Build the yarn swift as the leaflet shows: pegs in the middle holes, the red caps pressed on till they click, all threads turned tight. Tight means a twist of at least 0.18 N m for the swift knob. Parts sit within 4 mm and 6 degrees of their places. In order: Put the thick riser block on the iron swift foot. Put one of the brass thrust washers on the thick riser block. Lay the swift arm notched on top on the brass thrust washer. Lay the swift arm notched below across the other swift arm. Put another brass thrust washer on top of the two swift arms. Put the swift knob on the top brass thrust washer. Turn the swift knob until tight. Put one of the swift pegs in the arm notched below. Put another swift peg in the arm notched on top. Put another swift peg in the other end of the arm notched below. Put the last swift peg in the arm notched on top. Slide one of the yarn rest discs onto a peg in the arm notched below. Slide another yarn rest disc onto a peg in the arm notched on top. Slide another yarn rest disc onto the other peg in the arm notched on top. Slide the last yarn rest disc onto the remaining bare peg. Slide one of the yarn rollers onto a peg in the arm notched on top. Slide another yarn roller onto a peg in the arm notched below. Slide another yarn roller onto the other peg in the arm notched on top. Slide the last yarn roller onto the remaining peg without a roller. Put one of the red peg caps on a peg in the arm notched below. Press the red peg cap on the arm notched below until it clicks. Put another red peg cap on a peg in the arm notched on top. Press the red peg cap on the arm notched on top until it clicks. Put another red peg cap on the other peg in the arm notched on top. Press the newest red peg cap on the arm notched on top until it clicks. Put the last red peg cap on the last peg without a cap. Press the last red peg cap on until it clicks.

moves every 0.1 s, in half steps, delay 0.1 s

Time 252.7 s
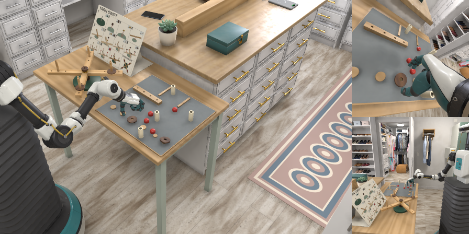C543 R453804580500600500588500548067t515506624i524588626m506588625r490540566l479539560e386768503

R496554498t500505500i500496500m500495500
R498540500t500504500i500496500m500495500
R498522500t500504500i500496500m500495500
R498508500t500504500i500496500m500495500
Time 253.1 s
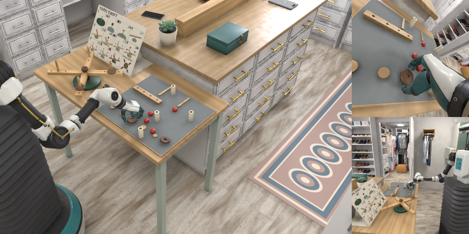C543 R453814580500600500588500548056t515511624i524583626m506582625r490540566l479539560e382771505

R498502500t500504500i500495500m500495500
R498500500t500504500i500495500m500495500
Rt500504500i500495500m500495500
R498500500t500499500i500494500m500500499
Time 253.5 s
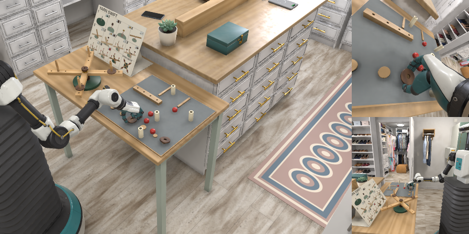C543 R453815580500600500588500548048t515514624i524578626m506577626r490540566l479539560e381771505

Rt500502500i500498500m500498500
Rt500510499i499497499m500496499r500500499l500500499
Rt501518498i499494499m500492499r500500497l501500497
Rt501519497i499493499m500492498
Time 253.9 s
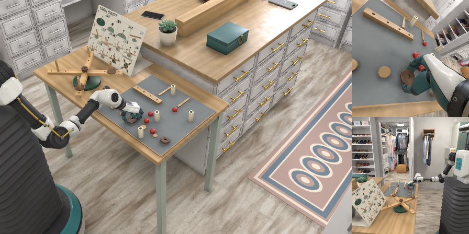C543 R453816580500600500588500548046t515515624i524576625m506576625r490540565l479539559e381771505

R498488502t501519497i499491499m500490498r500500497
R498474502r500500497l500500497
R496454504500498500500i499490498
R491436509500494500500r500500497
